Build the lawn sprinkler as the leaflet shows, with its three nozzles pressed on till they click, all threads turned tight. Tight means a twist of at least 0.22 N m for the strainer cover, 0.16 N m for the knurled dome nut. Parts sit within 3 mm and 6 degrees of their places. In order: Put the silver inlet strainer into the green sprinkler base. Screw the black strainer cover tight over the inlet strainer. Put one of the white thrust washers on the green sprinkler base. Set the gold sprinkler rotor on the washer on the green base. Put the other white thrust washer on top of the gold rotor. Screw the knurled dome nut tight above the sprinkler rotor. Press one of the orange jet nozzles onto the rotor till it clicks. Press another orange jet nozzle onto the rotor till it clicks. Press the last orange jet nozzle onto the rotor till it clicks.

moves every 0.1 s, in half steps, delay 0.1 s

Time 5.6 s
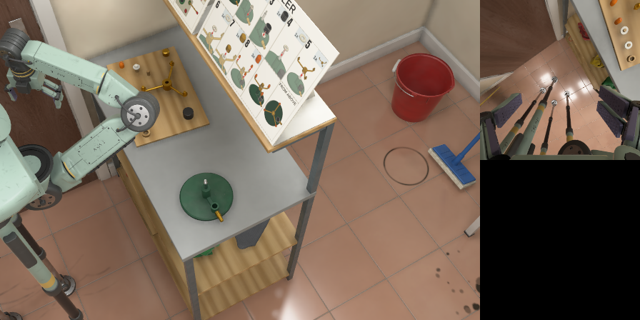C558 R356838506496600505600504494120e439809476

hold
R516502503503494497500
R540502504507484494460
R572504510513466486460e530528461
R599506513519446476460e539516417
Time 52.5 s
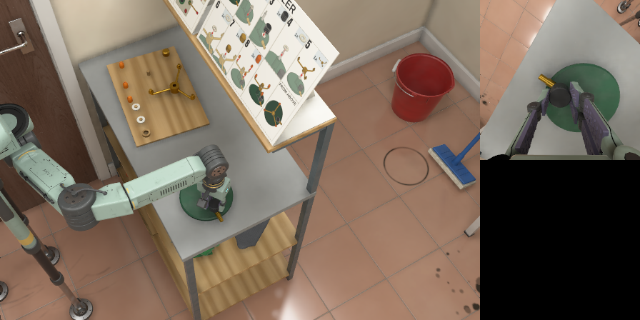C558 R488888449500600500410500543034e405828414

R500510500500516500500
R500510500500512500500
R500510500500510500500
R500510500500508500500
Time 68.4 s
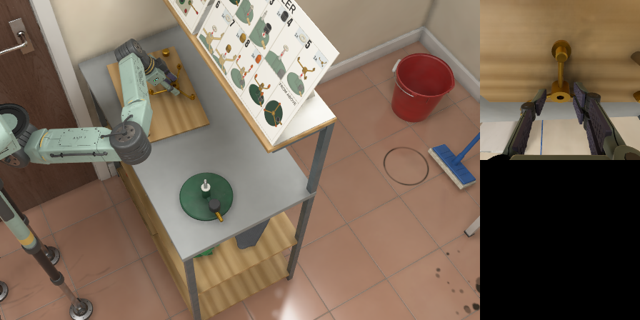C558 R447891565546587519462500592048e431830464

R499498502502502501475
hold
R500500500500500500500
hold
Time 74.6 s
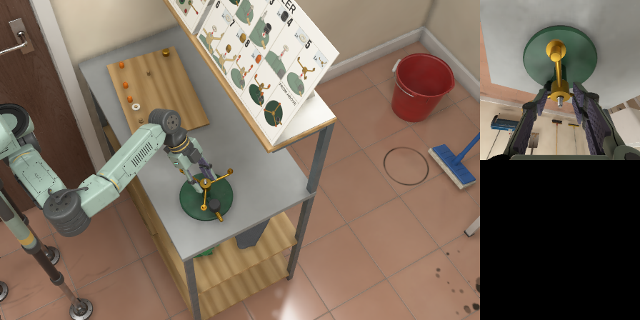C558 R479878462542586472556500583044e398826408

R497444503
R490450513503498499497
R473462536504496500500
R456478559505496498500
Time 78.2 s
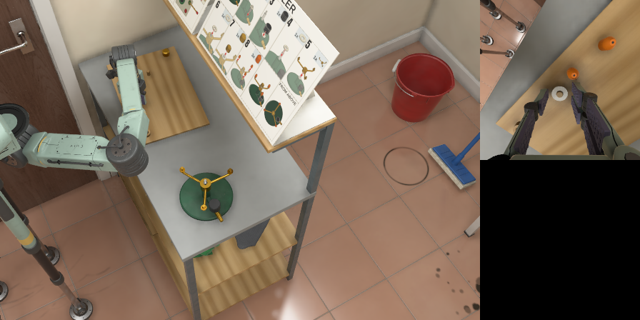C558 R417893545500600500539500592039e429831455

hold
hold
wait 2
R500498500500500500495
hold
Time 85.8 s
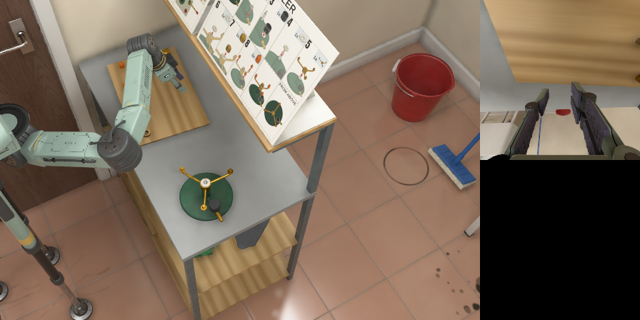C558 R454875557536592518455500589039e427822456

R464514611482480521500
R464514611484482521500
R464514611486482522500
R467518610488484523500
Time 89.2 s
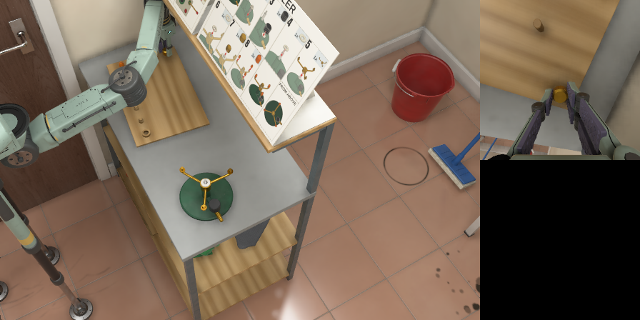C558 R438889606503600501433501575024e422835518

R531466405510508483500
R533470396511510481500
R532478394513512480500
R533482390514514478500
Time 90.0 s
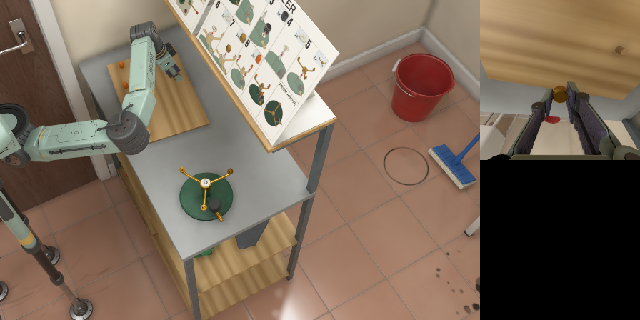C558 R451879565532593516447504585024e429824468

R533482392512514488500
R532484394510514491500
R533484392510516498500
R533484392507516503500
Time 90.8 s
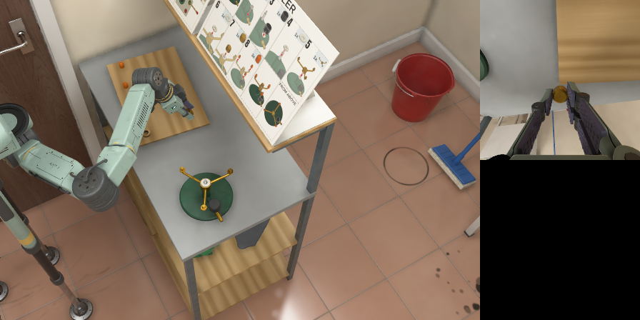C558 R464873521538590520466494594024e414825425

R531486391495514522500e471508463
R530486393492514523500e478504475
R530486393490514526500
R528484392489514526500
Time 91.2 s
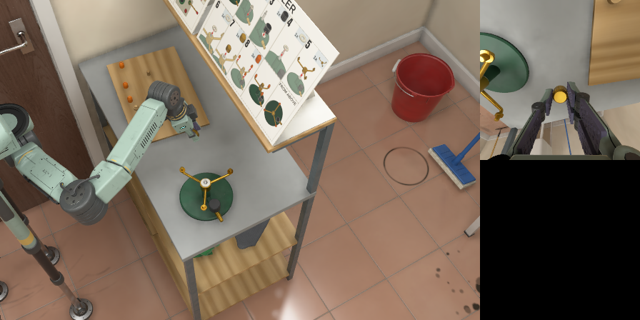C558 R471870499525596513476493597024e407827416

R529486390489512526500
R529486390487512525500
R530488393488510521500
R528492403490508517500
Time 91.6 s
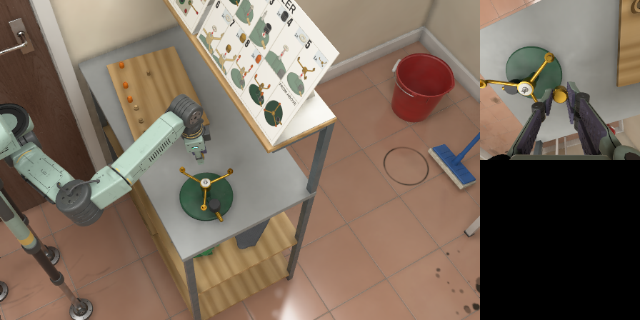C558 R476867476508600505486496599024e405825415

R523500418492506514500
R516506448494504508500
R509506475
hold
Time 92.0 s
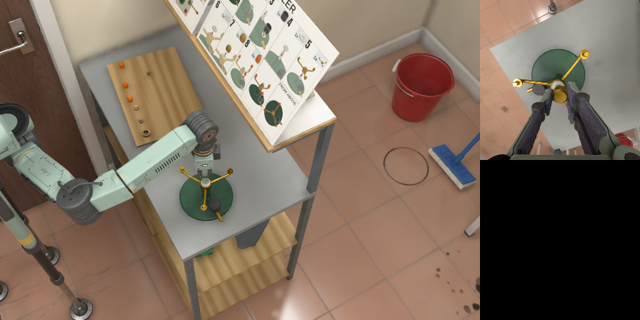C558 R480866462500600501490499599024e405825415

hold
hold
R500510500
R500518500
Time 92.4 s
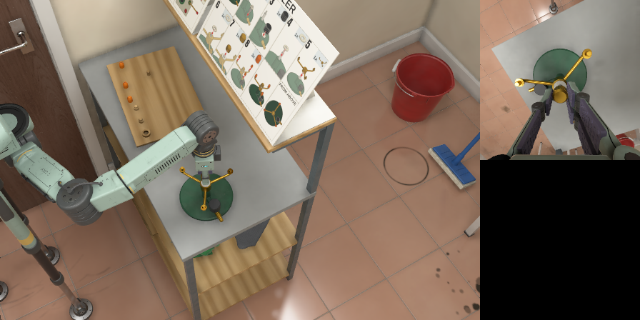C558 R481867461500600500490500599024e405825415

R500524500
R499520502500508500500
R499514502500544500500
R500506500500582500500
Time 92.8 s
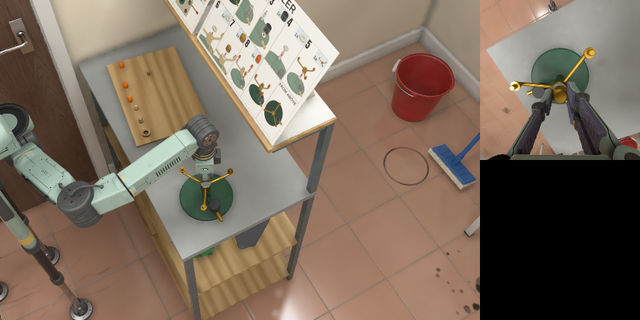C558 R481871461500600500495500600024e405827415

R500502500500604500500
R500502500500610500500
R499502502501610498500
R499502502501608498500
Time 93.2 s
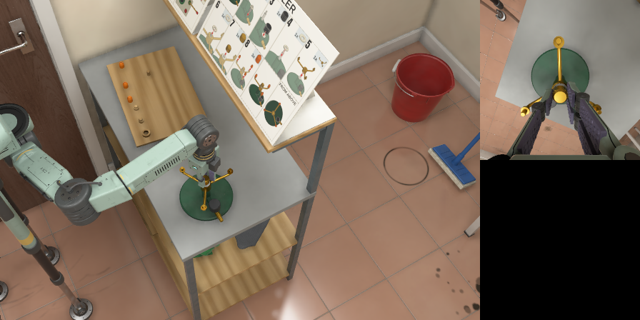C558 R481871461500600500562500579024e405824415

R501502503500610500500e491474505
R501502503502612501500
R501502503501610498500
R501502503501612498500e497502497
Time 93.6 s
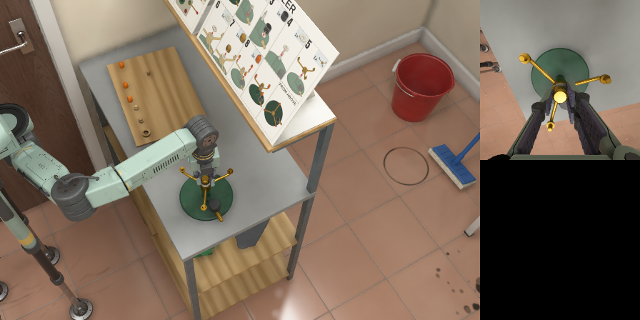C558 R480871461499600500599501513024e403819416

R501502503501610498500
R504502502501610498500e500500500
R504502502501610498500e503506499
R504502502501608498500
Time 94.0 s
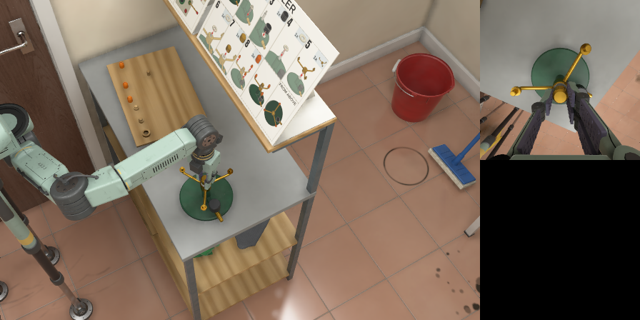C558 R480871461499600500579500439024e403818416

R504502502501608498500
R504502502501608498500e502500501
R504502500500612500500e503506499
R504502500500612500500
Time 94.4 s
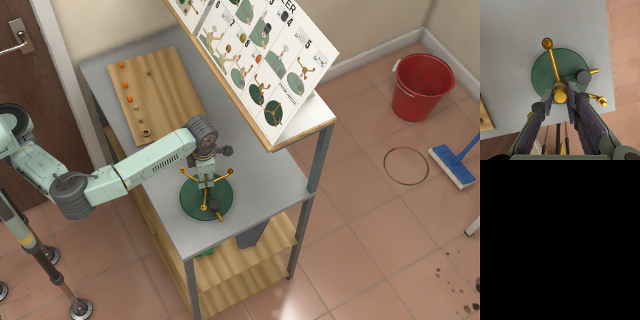C558 R480871462500600500515500401024e403817416

R504502500498612499500e502502501
R504502500499610497500e501506498
R504500500498610499500
R503500499500608500500e502502501
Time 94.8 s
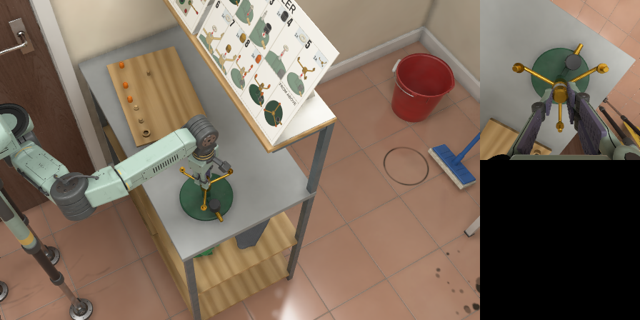C558 R480871462500600500441500419024e403818416

R503500497500610500500e501506498
R503500497500612500500
R503500497498610499500e500500500
R501500498500604500500e503504499
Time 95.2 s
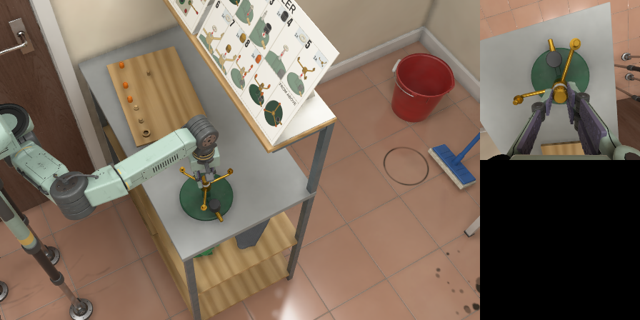C558 R481872462500600500401500484024e403818416

R501500498500568500500
hold
hold
hold
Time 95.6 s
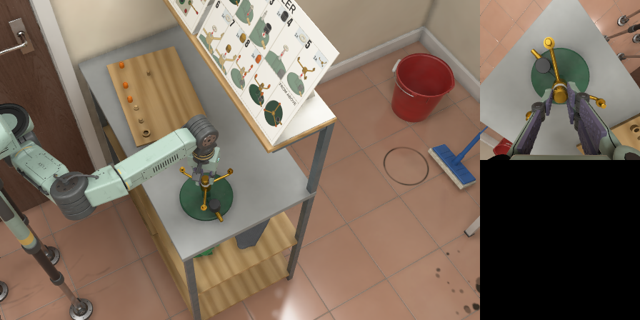C558 R481872462500600500403500523024e403818416

R501500498500500500510
R501500498500500500509
hold
hold
R500500500500476500500
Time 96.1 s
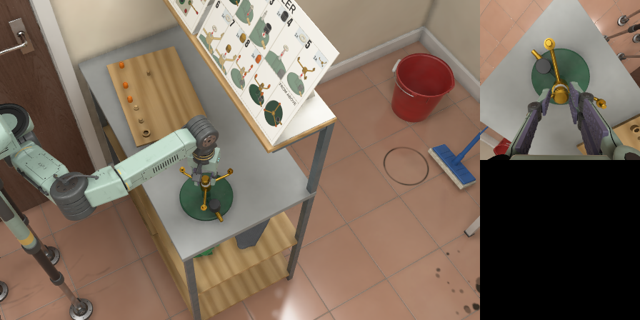C558 R481872461500600500403500523033e403818416

R500500500500436500500
R500500500500404500500
R500498500498392499500
R499500502498392499500
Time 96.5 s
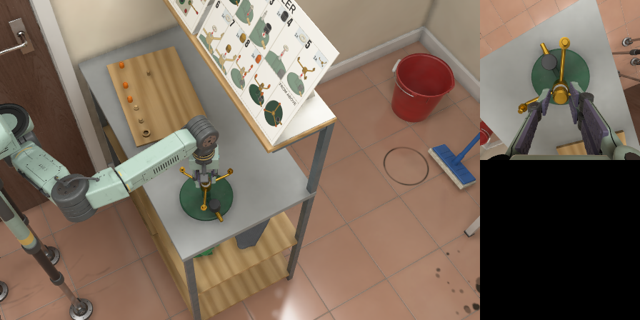C558 R481871461500600500401500485033e403820415

R499500502500388500500
R499500502500390500500
R500500500500390500500
R500500500498388499500
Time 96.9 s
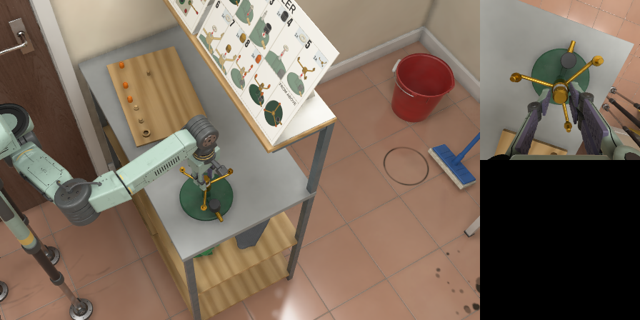C558 R481871461500600500439500421033e404824415

R500502500500392500500e509522500
R500500500500390500500
R500500500500392500500
R500500500498390499500e503508499
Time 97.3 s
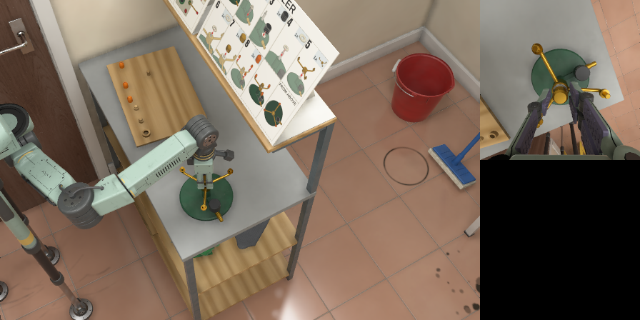C558 R481871462500600500513500401033e406828414

R500500500498390499500e497490501
R500500500500390500500
R499500497500390500500
R500500500500390500500
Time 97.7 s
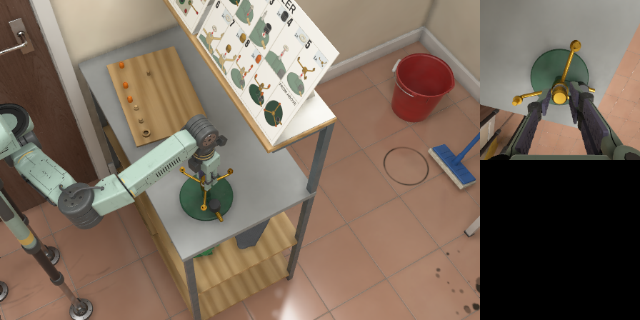C558 R481871461500600500579500438033e406828414

R500500500498390499500e499490502
R500500500500392500500
R501500498500390500500
R500500500500390500500
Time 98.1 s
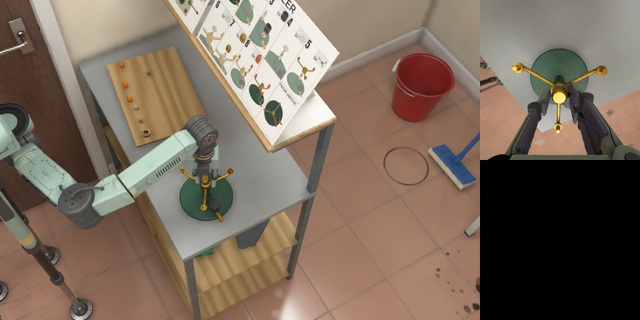C558 R481871461500600500599500511033e406828414

R500500500498390499500e502502501
R500500500498388499500e498482504
R500500500500390500500
R500500500500388500500
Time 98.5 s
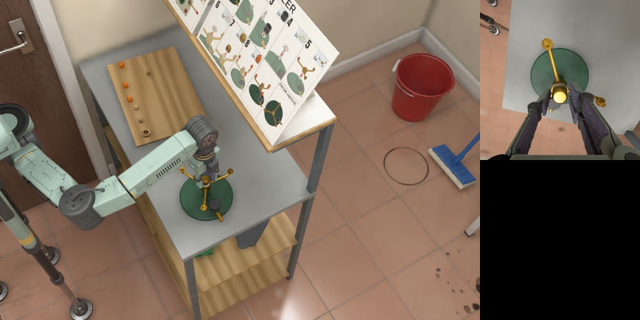C558 R481871461500600500564500577033e406829414

R500500500500390500500
R500500500498412499500
R500500500500454500500
hold
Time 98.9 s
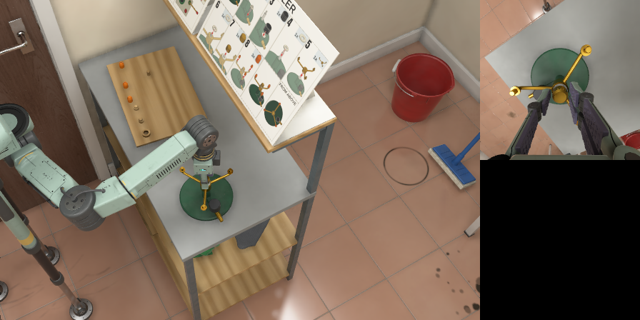C558 R481871461500600500496500600033e406831414

hold
R500500500498502499479
hold
hold
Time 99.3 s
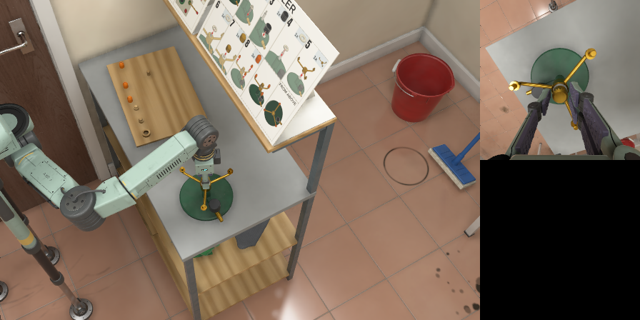C558 R481871461500600500490500599032e406831414

hold
hold
hold
R500500500502522501500
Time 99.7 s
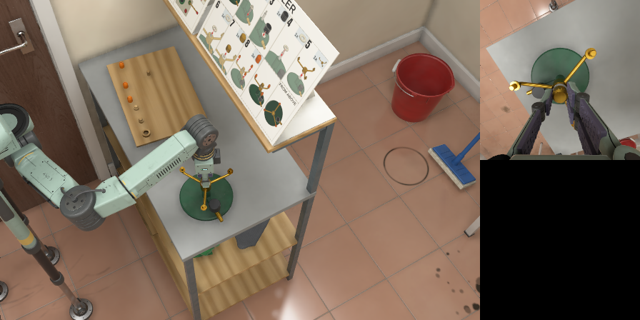C558 R481871461501600500490500600024e406831414

R500500500502564501500
R500500500500596500500
R500500500500608500500
R500500500502608501500
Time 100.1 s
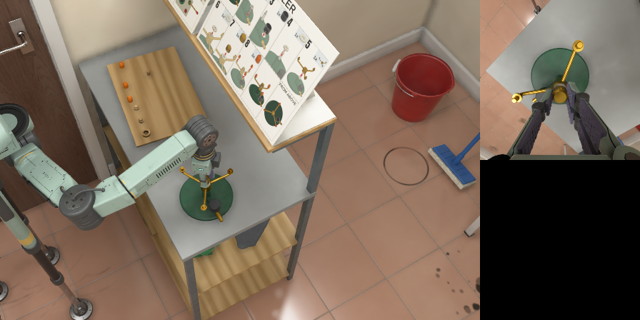C558 R481871461500600500528500596024e406829414

R500500500502608501500e493476501
R500500500500612500500
R500500500500612500500
R502500501500608500500
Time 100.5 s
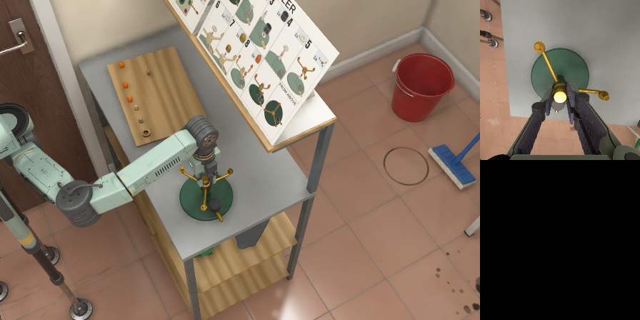C558 R481871461500600500587500549024e405825415

R502500501500608500500
R502500501501610498500
R502500501500610500500
R502500501500610500500
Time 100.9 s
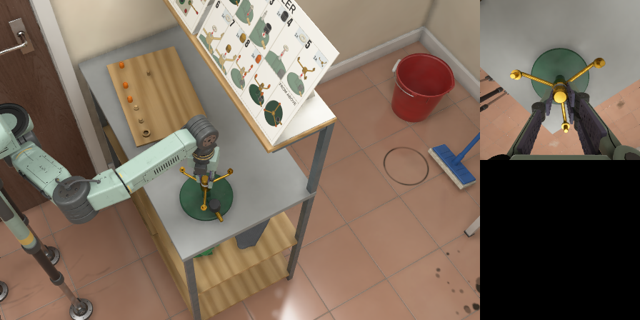C558 R480871461500600500597500474024e404821415

R502500501501610498500e497488503
R502500501501610498500e500502500
R504500502501610498500
R504500502500610500500
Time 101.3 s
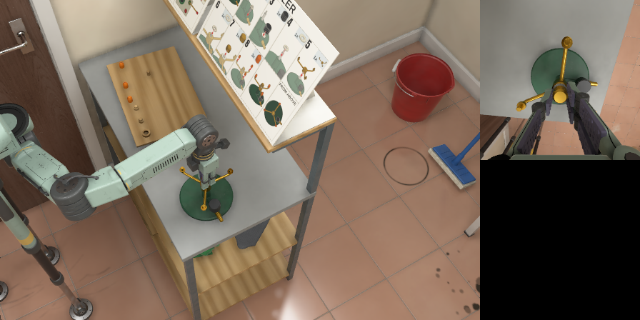C558 R480872461500600500551500414024e403818416

R504500500500610500500e503506499
R503500499501610498500
R503500499501610498500
R503500499501610498500e501504498
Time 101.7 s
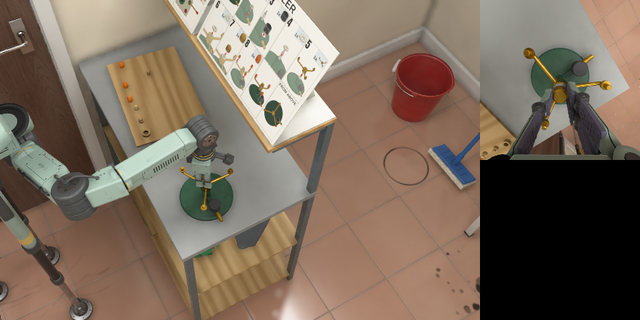C558 R480872462500600500475500403024e403818416

R503500499500610500500
R503500499500608500500e499496502
R503500499500610500500e501504498
R503500499500610500500
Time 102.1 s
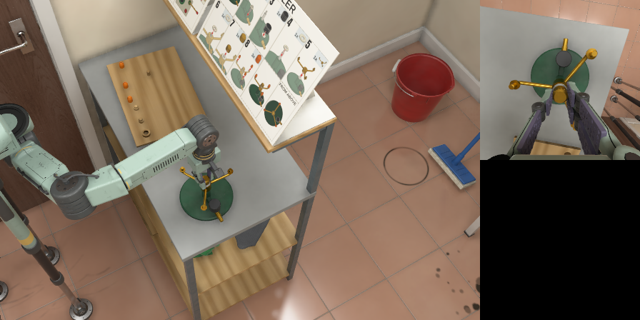C558 R481872462500600500415500448024e403817416

R501500498500608500500e497492501
R501500498498586499500
R501500498498546499500
hold
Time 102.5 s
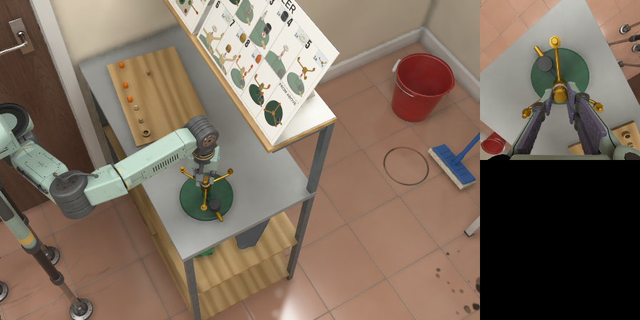C558 R481872462500600500401500512024e403816417

hold
hold
R501500498500500500510
R501500498500500500509
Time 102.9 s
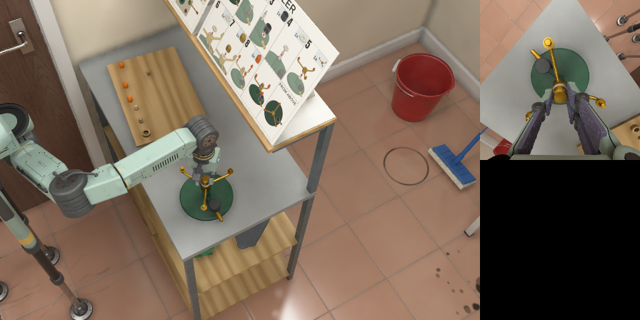C558 R481872462500600500403500524024e402816417

hold
hold
R500500500498476499500
R500500500498434499500
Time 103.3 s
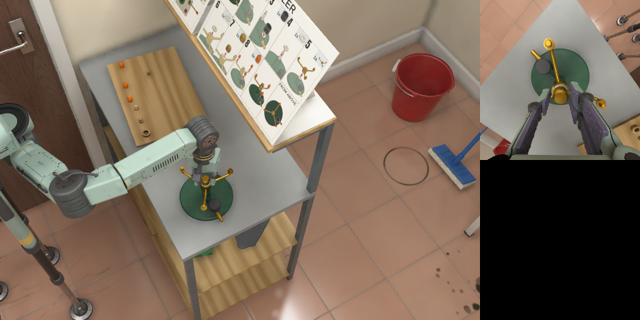C558 R481872461500600500403500524033e402816417

R499500502500402500500
R499500502500390500500
R500500500500390500500
R500500500500390500500
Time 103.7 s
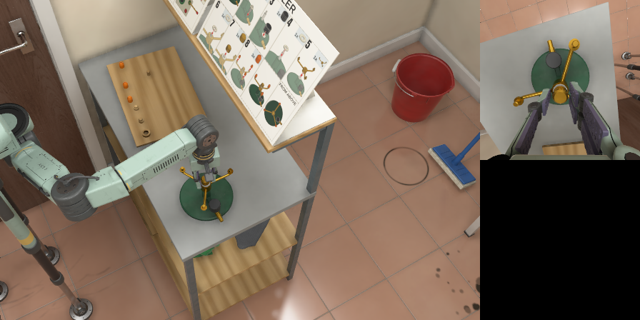C558 R481872461500600500403500476033e403819416

R500502500500390500500
R499500502500392500500
R500500500500392500500
R500500500500390500500
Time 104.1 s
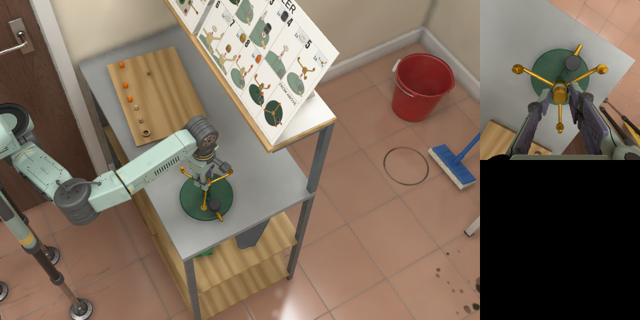C558 R481872461500600500456500410033e404824415

R500502500500388500500
R500500500498390499500
R500500500498388499500
R500500500500392500500
